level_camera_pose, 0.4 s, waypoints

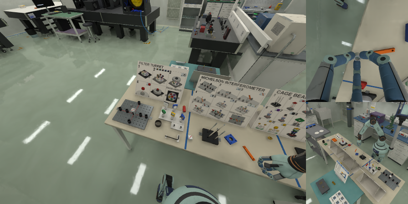R 584 633 62, 1 100 0, 50 0 87, 13, tips 0 -14 146, 14 7 146, -12 7 146. Base. Camera 699, 0 78 63, 100 0 0
R646658266501600500550500587013t500500500i500500500m500500500 B500500500

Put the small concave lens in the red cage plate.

R646658266501600500550500587000t500507497i490495494m510495495 B499442501
